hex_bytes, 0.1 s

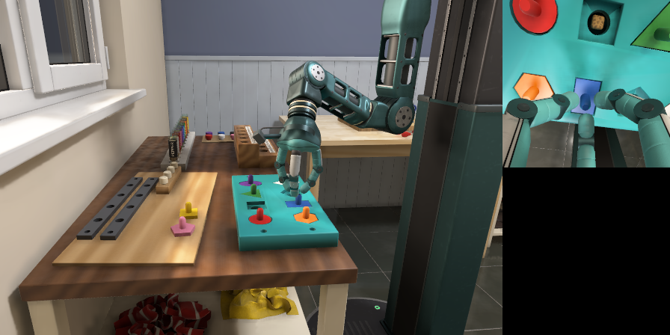R 102 278 718, -2 100 1, 26 -1 97, 20, tips 0 -18 152, 16 9 152, -16 9 152. Base. Camera 1154, 0 31 95, 100 -1 0

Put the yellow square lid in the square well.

8E27B87EA800800800D3D8007F4802800800800800800800800800800
